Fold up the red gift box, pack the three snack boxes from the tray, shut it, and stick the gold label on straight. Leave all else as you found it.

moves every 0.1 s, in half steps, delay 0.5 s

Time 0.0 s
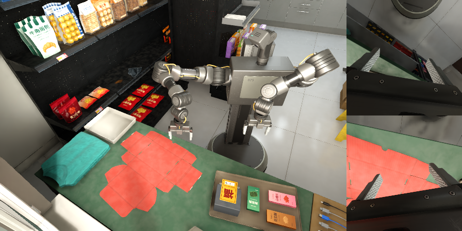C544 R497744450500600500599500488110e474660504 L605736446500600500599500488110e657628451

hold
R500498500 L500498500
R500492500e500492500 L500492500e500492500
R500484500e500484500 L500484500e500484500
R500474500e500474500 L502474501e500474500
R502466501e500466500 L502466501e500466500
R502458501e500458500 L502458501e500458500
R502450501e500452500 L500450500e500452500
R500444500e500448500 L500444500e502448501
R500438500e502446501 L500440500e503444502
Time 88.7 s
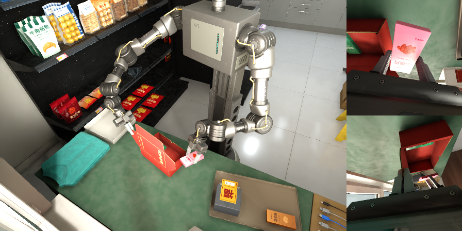C544 R428727448546578457569500573002e423642527 L504742414468592477557499418057e592695431

L448500529
L484500508499496502500
hold
hold
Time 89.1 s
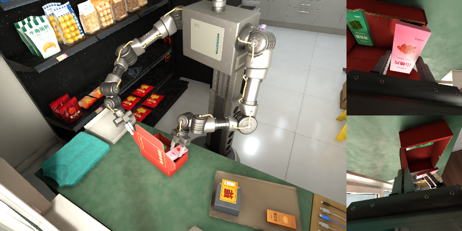C544 R428727448546578457569500573002e423642527 L483743425471591471570500428057e573693430

L488532506506502495500
L474566515514502488500e452492517
L464588521518502483500
L466586519516502485500
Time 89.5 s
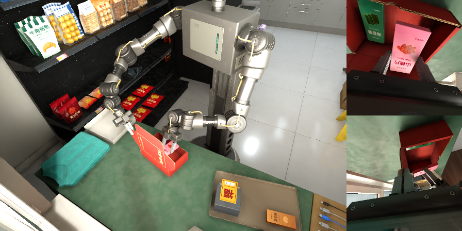C544 R428727448546578457569500573002e423642527 L477743429471591469573500432057e566691430

L475576514511502488500
L484562508508500493500
L490544507
L490528510
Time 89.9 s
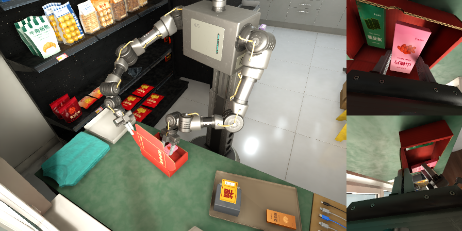C544 R428727448546578457569500573002e423642527 L473752431476594475573500431057e559690432

L488514513
L486506512
L491502508
L496500505
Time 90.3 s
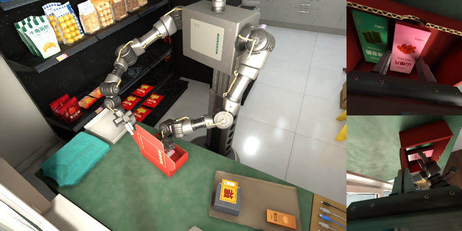C544 R428727448546578457569500573002e423642527 L469766433482597481572500431057e550687435

hold
hold
hold
L500500500500500500510
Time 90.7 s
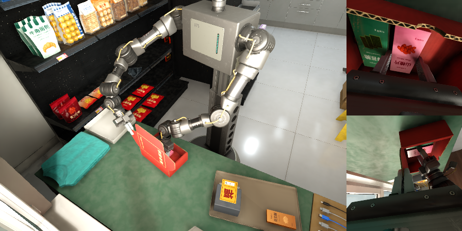C544 R428727448546578457569500573002e423642527 L467767435482597481572500431057e547686437

L500500500500500500505
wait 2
L503492500
L512458494498500503500
L527420488494500505500
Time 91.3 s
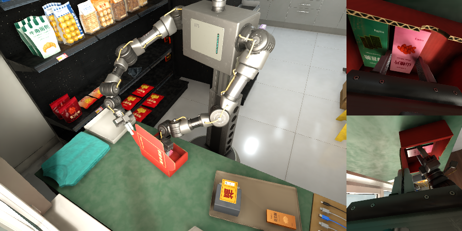C544 R428727448546578457569500573002e423642527 L467767435482597481572500431059e547686437

L543398470487500510500
L557402458484498515500
L570424443484488515500
L580446437489478512500
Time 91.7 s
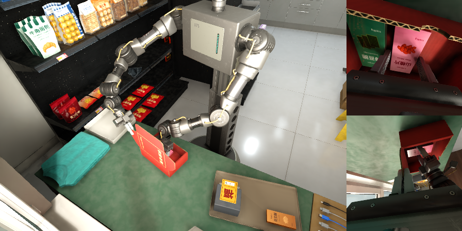C544 R428727448546578457569500573002e423642527 L467766435482596481572500431062e549687437

L590470430496468505500
L597486428500462503500
L603494422503458500500
L603496422504456501500
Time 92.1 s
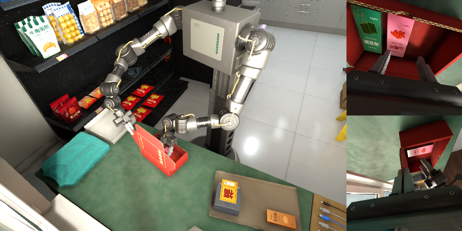C544 R428727448546578457569500573002e423642527 L477747428474592472574501433062e565691431

L603496422504456501500
L604498425502456501500
L602498427502456501500
L602498427503456500500
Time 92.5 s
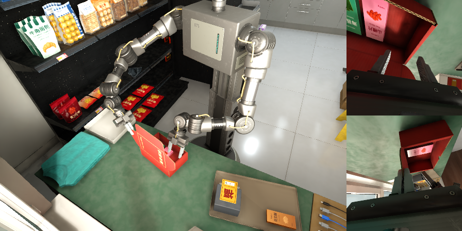C544 R428727448546578457569500573002e423642527 L492743417477591466585502448062e581694431

L600498430504456501500e533508532
L599498432504456501500
L599498434503456500500
L600500437503456500500
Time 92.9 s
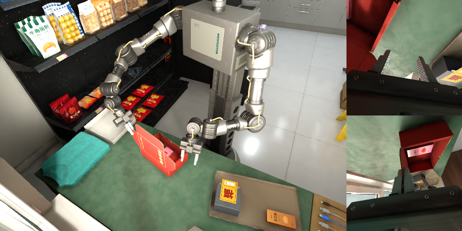C544 R428727448546578457569500573002e423642527 L511742403486592464596504474062e594697436

L596500439503458500500
L598502439504458501500
L597502440504458501500
L597502440504456501500
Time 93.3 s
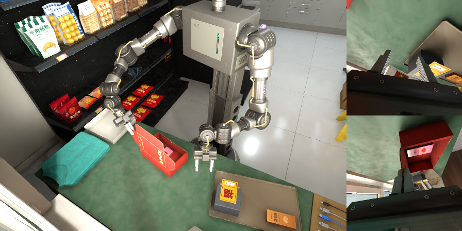C544 R428727448546578457569500573002e423642527 L530742389496593464600505502062e600698443

L597500440503456500500
L596500439503456500500
L597500440503456500500
L594500441504458501500
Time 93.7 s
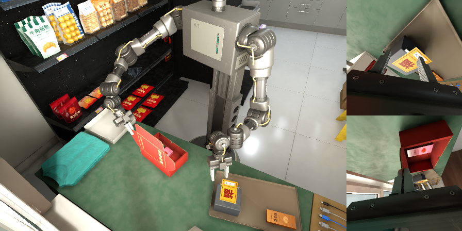C544 R428727448546578457569500573002e423642527 L548742378505594467595505530062e602699446

L594500441504458501500
L594500441503456500500
L596502442503456500500
L597500440503456500500
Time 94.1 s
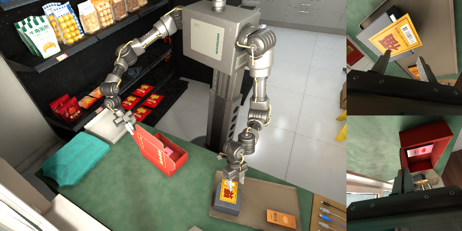C544 R428727448546578457569500573002e423642527 L566743367514595472583504555062e602698444

L596500442504458501500
L593502442504458501500
L587512448503462500500
L574520455503466500500
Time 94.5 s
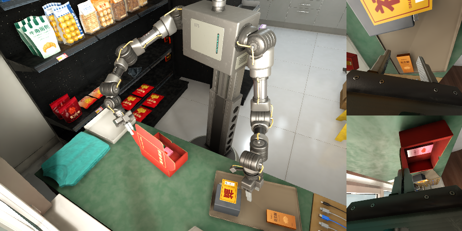C544 R428727448546578457569500573002e423642527 L584743356520596480564503576062e603696436

L546518472500478500500
L521508488500490500500
hold
hold
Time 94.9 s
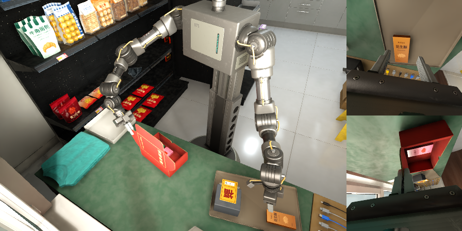C544 R428727448546578457569500573002e423642527 L602743345523597489541501591062e605691425

hold
hold
hold
L498500499
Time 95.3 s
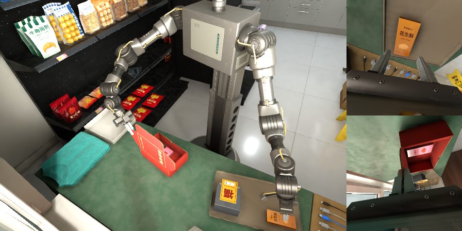C544 R428727447546578457569500573002e423642527 L610746340525597493529500596062e606688421

hold
L498500499
hold
hold
L506528495500500500514
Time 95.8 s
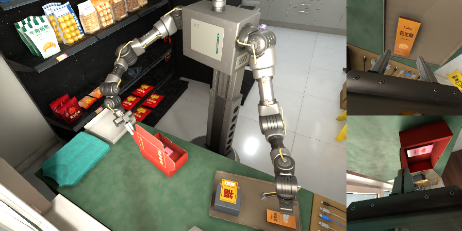C544 R428727448546578457569500573002e423642527 L610746340525597492529500596062e606688421

L512556491e509488482
L510582493e506484475
L504586495
L500578500
L500558500
